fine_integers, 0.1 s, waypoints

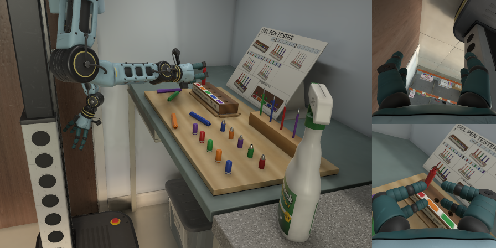R 458 -62 1019, 85 49 -19, 52 -72 46, 22, tips 19 -19 109, 19 19 109, -19 19 109, -19 -19 109. L -21 284 642, -51 8 -86, 27 -93 -25, 112, tips 19 66 131, 19 -66 131, -19 -66 131, -19 66 131. Base. Camera 15 -1149 1323, 32 86 -40, 94 -32 5
45801,-6222,101915,-21025,-11629,-19787,2183,1857,-1898,10899,1857,1905,10892,-1857,1948,10913,-1857,-1897,10886,-2092,28367,64233,-28298,-4854,7481,11170,1856,6606,13106,1857,-6612,13102,-1857,-6613,13102,-1857,6608,13104,0,0,0

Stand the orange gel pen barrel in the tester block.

42888,-10096,101844,-20627,-19951,-18499,2173,1857,-1894,10905,1857,1893,10898,-1857,1923,10902,-1857,-1884,10891,-2008,28370,64246,-28353,-4781,7450,11170,1857,6611,13104,1857,-6614,13101,-1857,-6613,13101,-1857,6613,13101,22,49,-1
